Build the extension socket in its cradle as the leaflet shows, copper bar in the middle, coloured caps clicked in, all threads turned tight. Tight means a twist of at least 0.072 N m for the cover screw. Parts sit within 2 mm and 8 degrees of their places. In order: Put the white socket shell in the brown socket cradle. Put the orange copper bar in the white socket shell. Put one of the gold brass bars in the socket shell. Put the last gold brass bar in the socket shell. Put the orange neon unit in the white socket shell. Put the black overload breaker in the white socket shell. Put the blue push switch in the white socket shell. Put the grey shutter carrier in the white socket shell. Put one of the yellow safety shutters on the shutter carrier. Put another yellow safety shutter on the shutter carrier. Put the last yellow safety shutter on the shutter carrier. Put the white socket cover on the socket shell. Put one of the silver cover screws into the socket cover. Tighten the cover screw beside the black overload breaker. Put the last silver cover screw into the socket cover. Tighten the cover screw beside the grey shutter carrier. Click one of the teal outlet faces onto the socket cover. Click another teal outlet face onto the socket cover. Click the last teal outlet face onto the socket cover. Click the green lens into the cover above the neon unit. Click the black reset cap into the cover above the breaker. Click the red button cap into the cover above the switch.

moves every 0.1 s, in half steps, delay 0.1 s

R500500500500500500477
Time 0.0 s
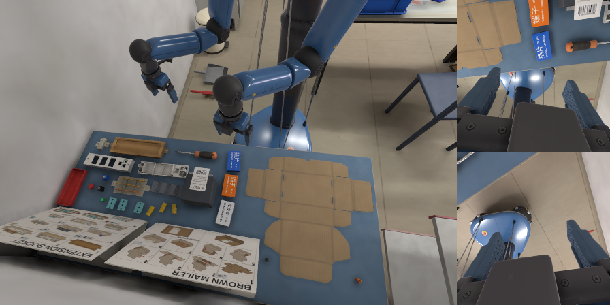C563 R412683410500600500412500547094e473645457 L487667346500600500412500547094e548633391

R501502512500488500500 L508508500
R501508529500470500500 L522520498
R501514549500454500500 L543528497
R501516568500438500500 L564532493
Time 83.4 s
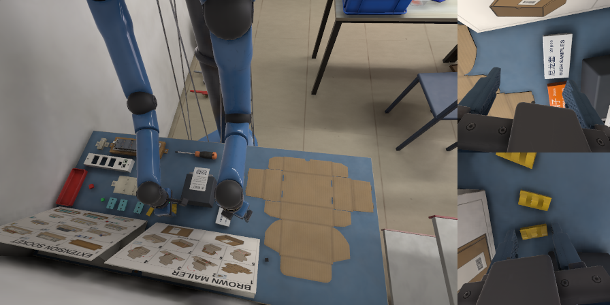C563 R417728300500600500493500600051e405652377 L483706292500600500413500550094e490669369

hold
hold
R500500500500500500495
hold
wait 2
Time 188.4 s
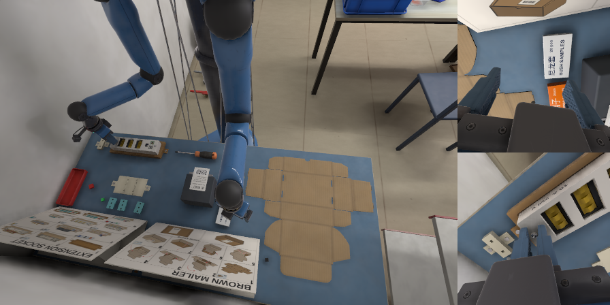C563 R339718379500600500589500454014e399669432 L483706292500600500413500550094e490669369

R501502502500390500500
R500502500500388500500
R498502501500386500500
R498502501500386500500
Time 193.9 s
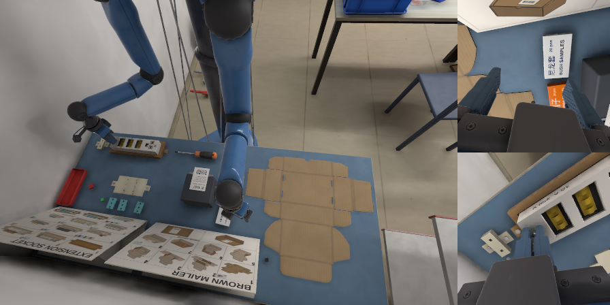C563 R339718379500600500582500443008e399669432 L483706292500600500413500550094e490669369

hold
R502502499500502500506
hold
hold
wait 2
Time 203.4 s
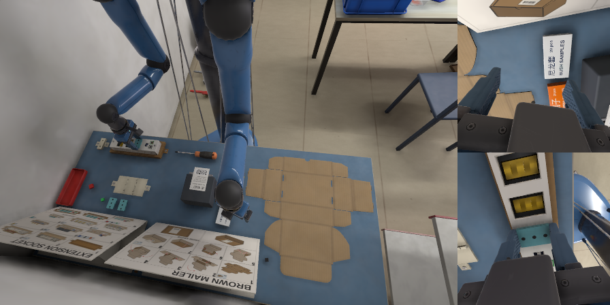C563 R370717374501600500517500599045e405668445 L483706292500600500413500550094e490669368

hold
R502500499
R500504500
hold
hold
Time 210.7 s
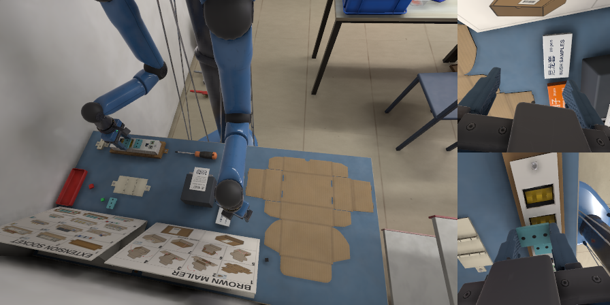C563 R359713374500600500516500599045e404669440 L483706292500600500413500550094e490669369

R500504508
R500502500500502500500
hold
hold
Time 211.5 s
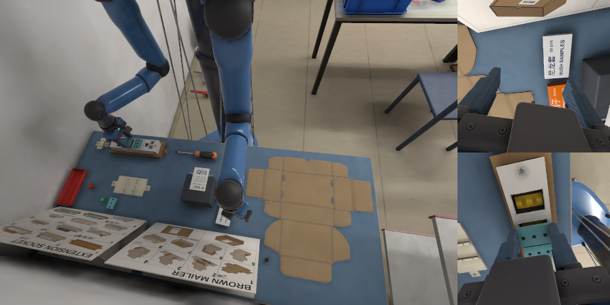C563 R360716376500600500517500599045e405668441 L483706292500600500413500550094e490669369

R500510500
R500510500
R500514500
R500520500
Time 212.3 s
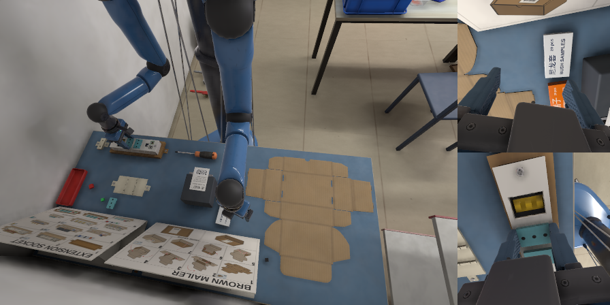C563 R359718376499600499517501599045e404668441 L484706292500600500413500550094e490669369

R500522500
R501514502
R500508500
R500502500
R500496500
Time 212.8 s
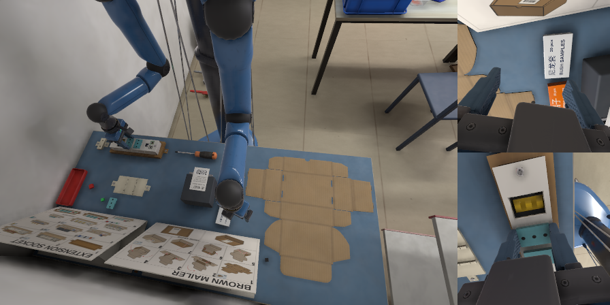C563 R359718376499600500517500599045e405668441 L483706292500600500413500550094e490669368

R500492500
hold
R502494499
hold
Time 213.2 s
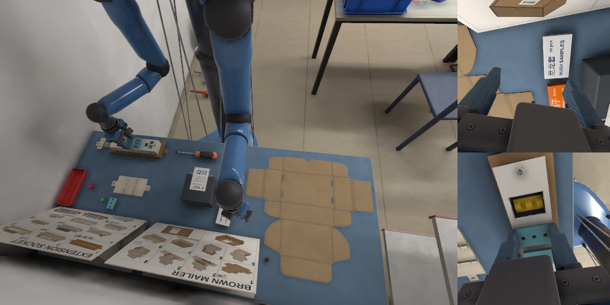C563 R359717376500600500517500599045e405668441 L483706292500600500413500550094e490669368

hold
hold
R500502500
R500506500
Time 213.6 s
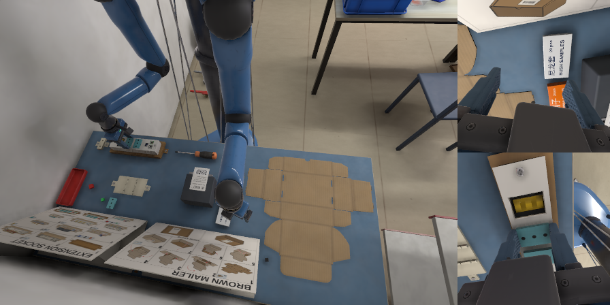C563 R359717376500600500517500599045e405668441 L483706292500600500413500550094e490669368

hold
hold
hold
R501500502499500498510
R501500502500500500508
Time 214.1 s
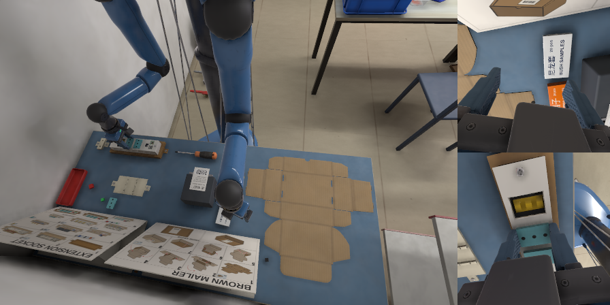C563 R359718376500600499517501599045e405668441 L483706292500600500413500550094e490669369

hold
R502500499
hold
hold
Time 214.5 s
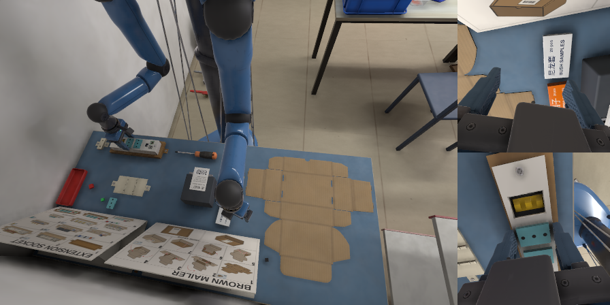C563 R360718376499600500517500599053e405668441 L483706292500600500413500550094e490669369

hold
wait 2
R499484498499500498504
R497468490
R494464469
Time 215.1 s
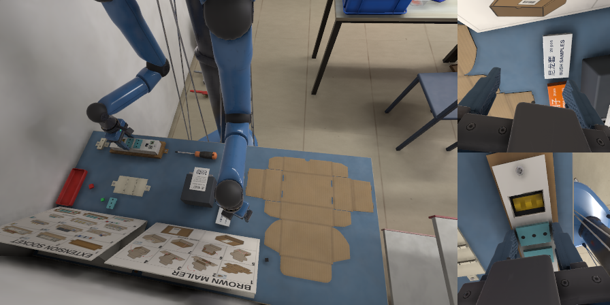C563 R360716375500600499517500599053e404668440 L483706292500600500413500550094e490669369

R489470443
R486482421
R484494407502502499500
R483500403
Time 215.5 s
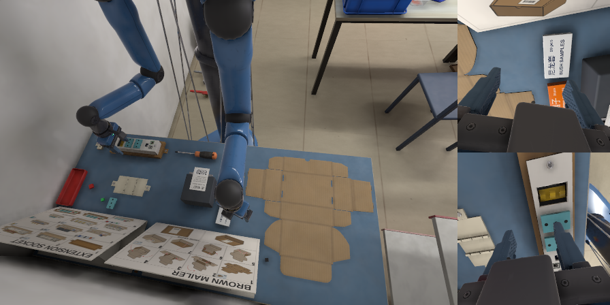C563 R357710362500600500517500599057e395669426 L483706292500600500413500550094e490669369

R483500403
R483498405498500501500
R483498405
R483498403
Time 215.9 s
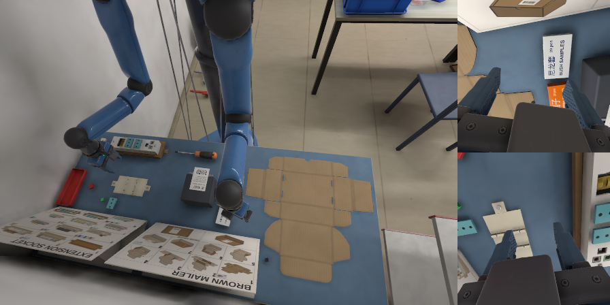C563 R353711340500600501518499598057e387666408 L483706292500600500413500550094e490669369

R481500404
R481504404
R484512407
R487522425
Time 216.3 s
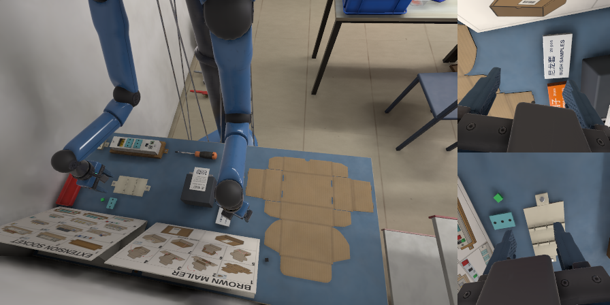C563 R349711319500600501518499598057e380658390 L483706292500600500413500550094e490669369

R490530447
R494532470
R497526488
R499514498
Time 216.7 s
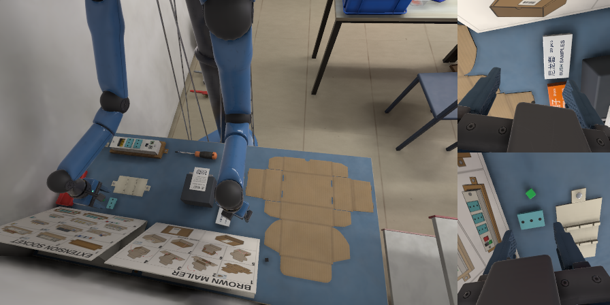C563 R348718309500600500518499598057e378653382 L483706292500600500413500550094e490669369

R500504500
hold
hold
R500516500
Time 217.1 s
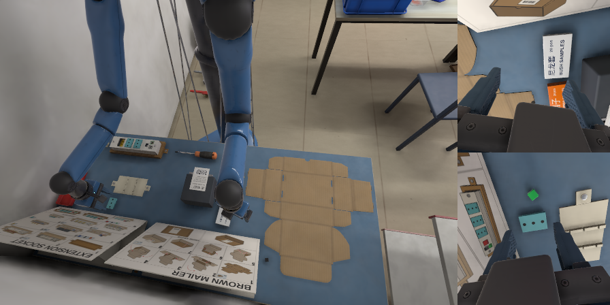C563 R348719308500600500518500598057e378653382 L483706292500600500413500550094e490669369

R498530501
R498536499500502500500
R499536498
R500528500
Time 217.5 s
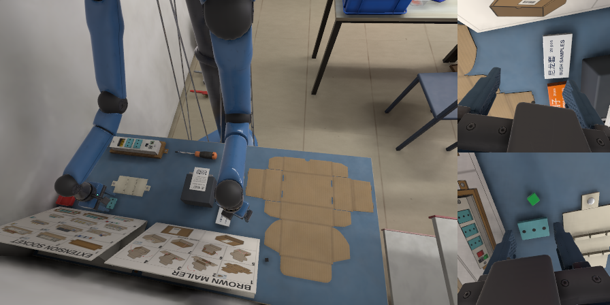C563 R347726308500600500519500598057e377652380 L483706292500600500413500550094e490669369

R501518502
hold
hold
R500500500
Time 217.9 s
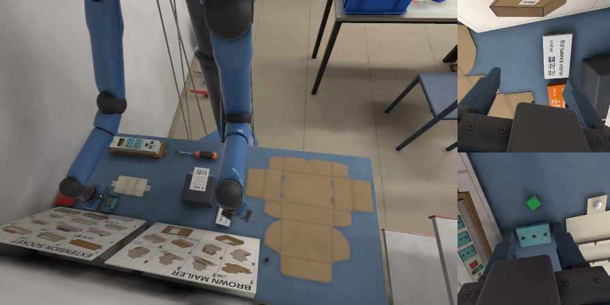C563 R348729308500600500519500598057e377651380 L483706292500600500413500550094e490669369

R500500500
R500500500500500500460
R500498500500500500460
R500498500500500500460
hold
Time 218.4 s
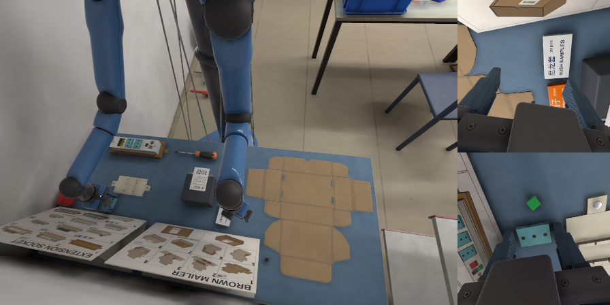C563 R347729308500600500519500598046e377651380 L483706292500600500413500550094e490669369

R500500500500500500460
R500500500500500500490
R500498500500500500490
R501484502500500500490
R500466508
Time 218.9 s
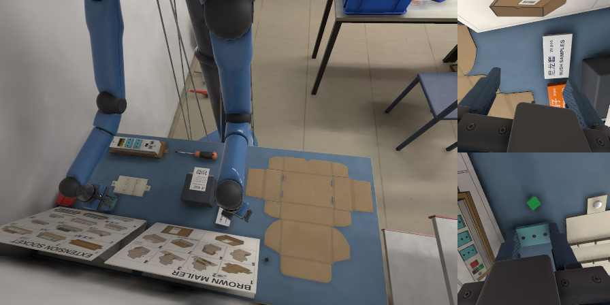C563 R347727308500600500519500598045e377652381 L483706292500600500413500550094e490669369

R500452525
R501446543
R503450567
R503458584500498500500
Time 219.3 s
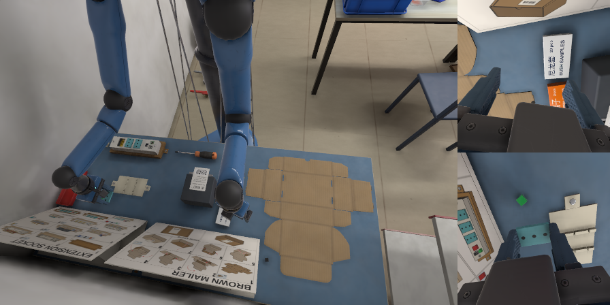C563 R348717317500600500519500598045e380658391 L483706292500600500413500550094e490669368

R502472595
R502484601
R502494603
R502500601
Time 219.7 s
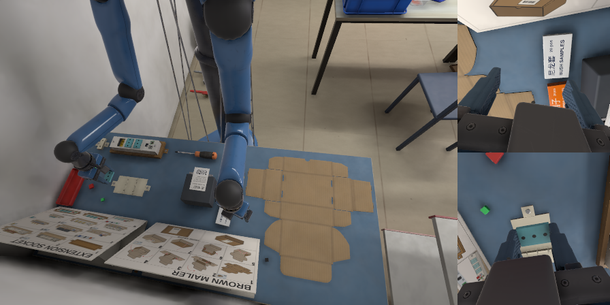C563 R348712338500600499518501598045e385666408 L483706292500600500413500550094e490669368

R502502601502498499500
R502500601
R504500600
R503502598
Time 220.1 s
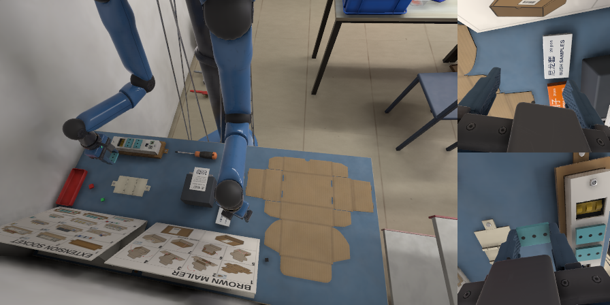C563 R348712360500600499517501599045e393669425 L483706292500600500413500550094e490669368

R502502586
R501500568
R502504547
R501508529
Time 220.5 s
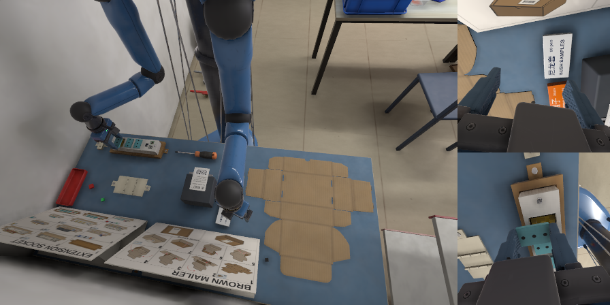C563 R349713376500600499517501599045e401669434 L483706292500600500413500550094e490669369

R500506515
hold
hold
hold
R499508498500498500500
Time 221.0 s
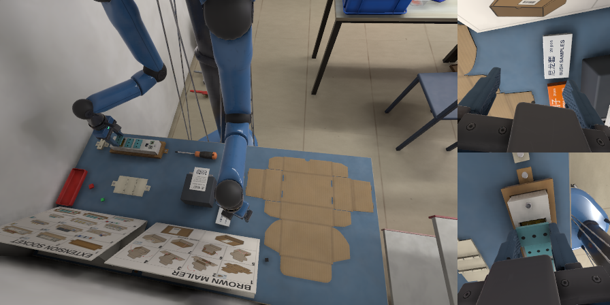C563 R349714378500600500517500599045e402669435 L483706292500600500413500550094e490669369

R499514498
R500514500
R500512500
R500512500
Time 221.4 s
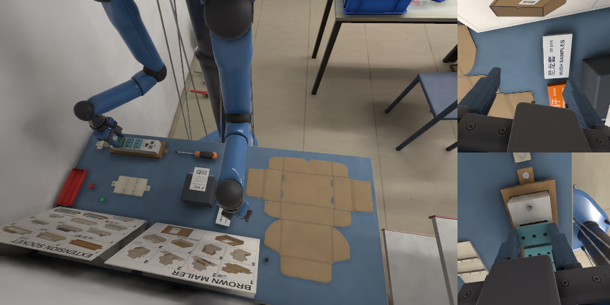C563 R349716377500600500516500599045e402669436 L483706292500600500413500550094e490669369

R500510500
R500514500
R500520500
R501528502
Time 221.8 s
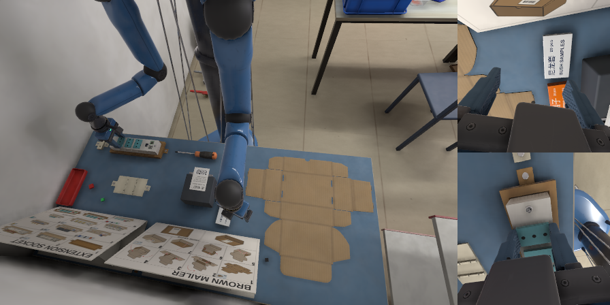C563 R349717377500600500516500599045e402669436 L483706292500600500413500550094e490669369

R501532502
R501534502
R500530500
R500524500
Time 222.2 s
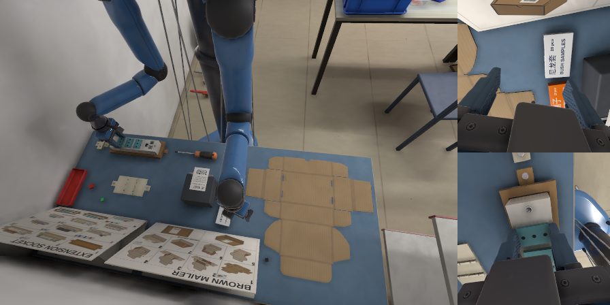C563 R349718378499600499516501599045e402669436 L484706292500600500413500550094e490669369

R500516500
R500508500
R500502500
R500496500
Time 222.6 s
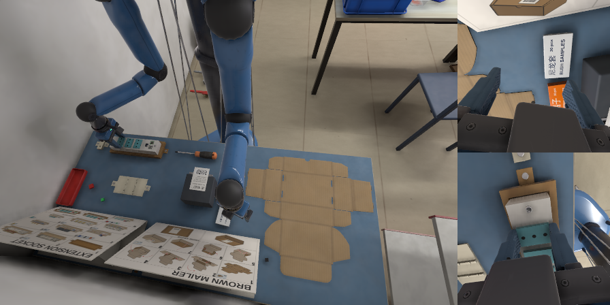C563 R349718377500600500516500599045e402669436 L483706292500600500413500550094e490669369

R500492500
hold
hold
R500496500500500500500
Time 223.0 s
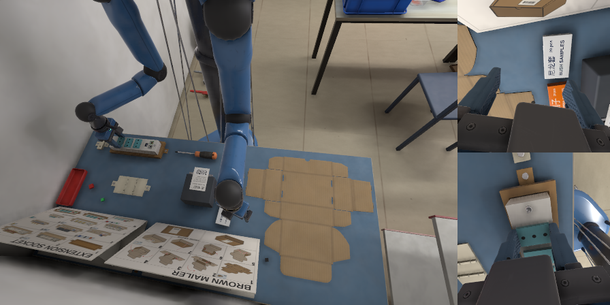C563 R348717377500600500516500599045e402669436 L483706292500600500413500550094e490669368

hold
R500498500
R500502500
R500504500
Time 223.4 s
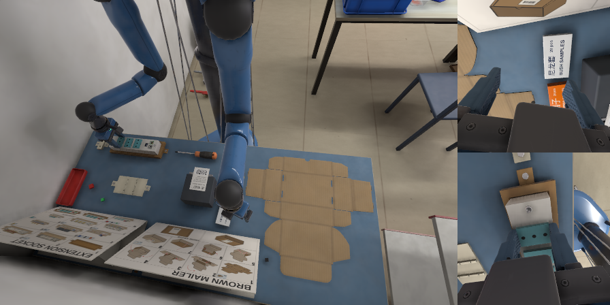C563 R348717377499600500516500599045e402669436 L483706292500600500413500550094e490669368

hold
hold
R500500500500500500510
R500500500500500500508
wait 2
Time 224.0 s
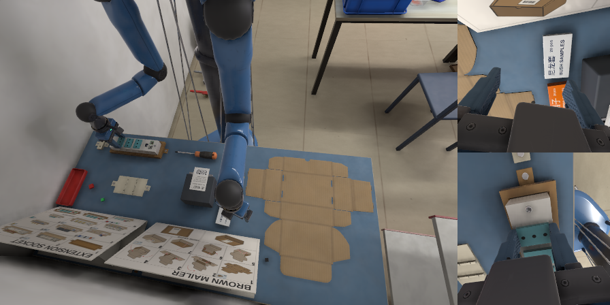C563 R348718377499600500516500599045e402669436 L483706292500600500413500550094e490669369

hold
hold
R501498502
R501494502
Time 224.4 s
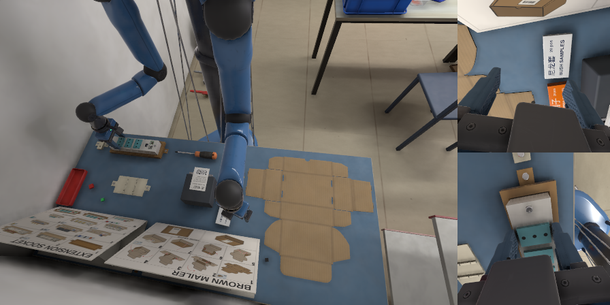C563 R348718377499600500516500599053e402669436 L483706292500600500413500550094e490669369

R500488500
R500482500
R500480500
R500486500
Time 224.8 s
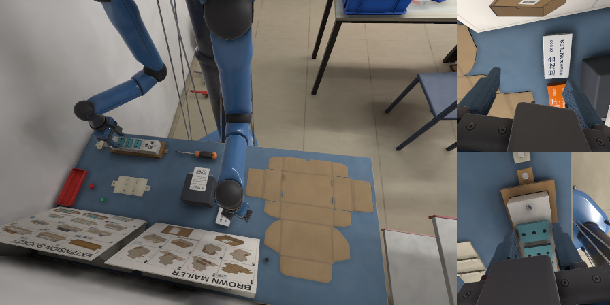C563 R348714378499600500516500599053e402669436 L483706292500600500413500550094e490669369

hold
hold
hold
R498496484500496500471
R495492466500492500500
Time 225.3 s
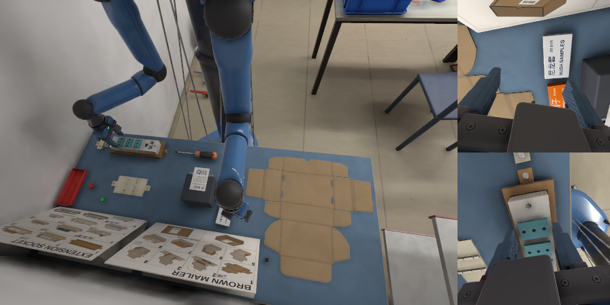C563 R348714377500600500516500599053e401669435 L483706292500600500413500550094e490669369

R492494444499488498500
R488498429499484498500
R485500413500482500500
R483500403500482500500
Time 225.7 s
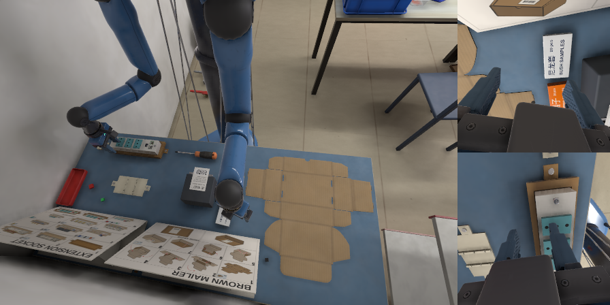C563 R346713364500600500506500600030e393669424 L483706292500600500413500550094e490669369

R484500399500484500500
R484498399498484501500
R484498399498484501500
R484498399498484501500
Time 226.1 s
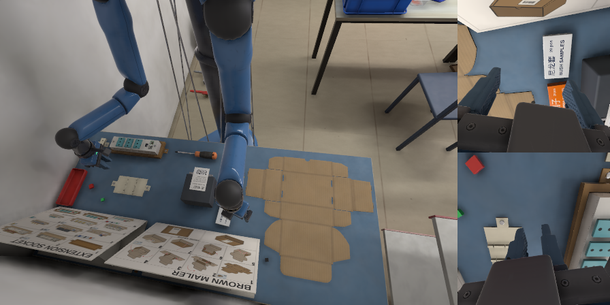C563 R343713342500600501493499600024e383665406 L483706292500600500413500550094e490669369

R482500399498484501500
R483504403500482500500
R487512419500482500500
R490520439498484501500
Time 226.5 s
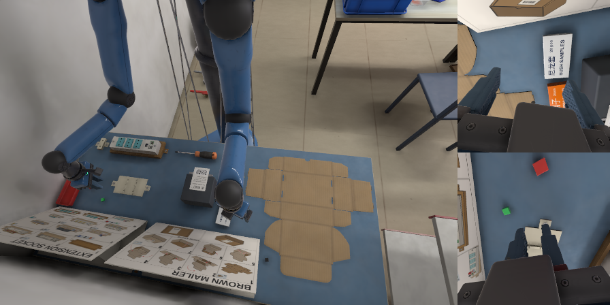C563 R339714320500600501480499598024e376656389 L483706292500600500413500550094e490669369

R493526465498486501500
R498524484498490501500
R498514494
hold
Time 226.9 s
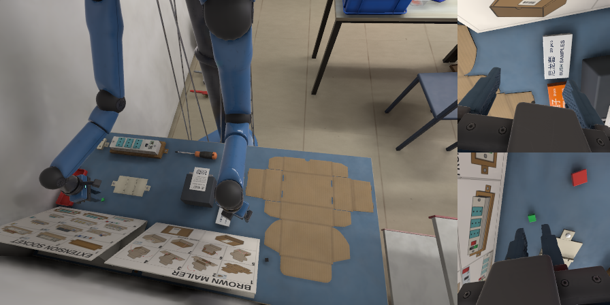C563 R338719313500600501471499596024e374653384 L483706292500600500413500550094e490669369

hold
hold
R500514500
R500530500
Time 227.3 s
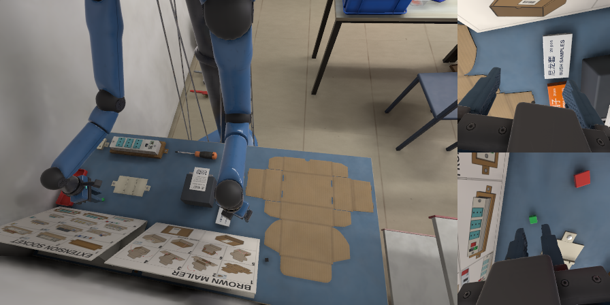C563 R338720313500600500471500596024e374653384 L483706292500600500413500550094e490669369

R498536501
R498536501
R500528500
R500516500
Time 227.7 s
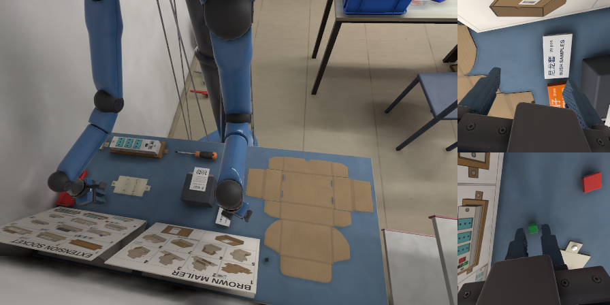C563 R338728313500600500472500596024e373652382 L483706292500600500413500550094e490669369

R500506500
hold
hold
R500500500500500500476
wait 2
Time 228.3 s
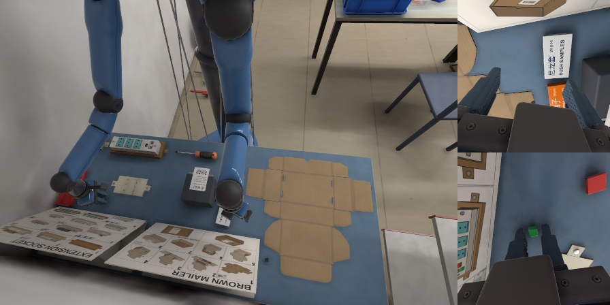C563 R338729313500600500471500596024e373651382 L483706292500600500413500550094e490669369

hold
hold
hold
R501496502
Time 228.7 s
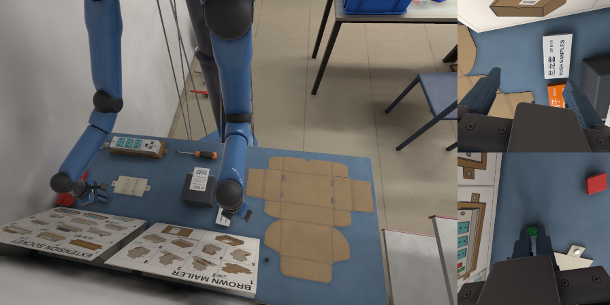C563 R338729313500600500471500596011e373651382 L483706292500600500413500550094e490669369

R502482501
R506466507499498498500
R513454519499490498500
R525446533500482500500
